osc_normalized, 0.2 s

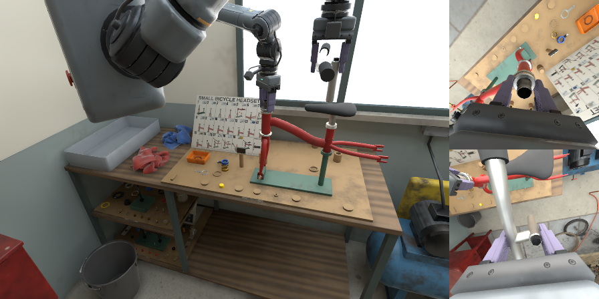R 515 -240 539, 0 0 -100, 64 -77 1, 61. L 510 1 358, 0 0 -100, 17 99 0, 44. Base. Camera -79 -694 698, 42 75 -50, 85 -52 -6

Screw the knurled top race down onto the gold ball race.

[0.000, 0.000, 0.000, 0.000, 0.000, 0.000, -0.09, 0.000, 0.000, 0.000, -0.001, -0.001, -0.111, 0.28, 0.000, 0.000, 0.000]
